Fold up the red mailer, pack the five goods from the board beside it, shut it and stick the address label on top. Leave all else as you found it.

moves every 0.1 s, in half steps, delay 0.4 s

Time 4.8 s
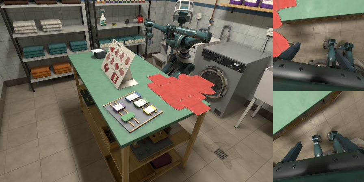C535 R538645692500600501477499597110e538602767 L583638613500600499477501597110e656593599

hold
R500494500 L500494500
R500482500e500482500 L500482500e500482500
R500464500e500464500 L500464500e500464500
R500452500e500454500 L500452500e500454500
R500448500e502452499 L500446500e499452503
R500452500e502456499 L500452500e501454502
R500460500e500460500 L500460500e500458500
R500464500e498462501 L500464500e501462497
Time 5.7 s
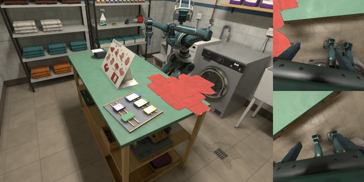C535 R538640692500600501477499597110e538598766 L583632613500600499477500597110e656589599

R500474500e498464501 L500474500e500466496
R500488500 L500488500
hold
hold
hold
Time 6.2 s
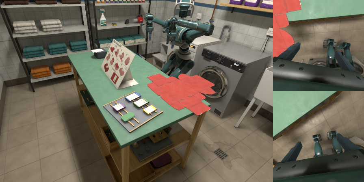C535 R538628692500600501477499597110e538586766 L583620613500600499477501597110e656577599

hold
B500500501
B501503506
B503508516
B505513527
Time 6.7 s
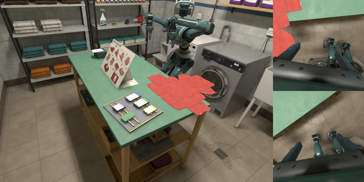C535 R538627692500600501477499597110e538584767 L583620613500600499477501597110e656575599

B507518537
B509523547
B510527555
B511530563
B512533569
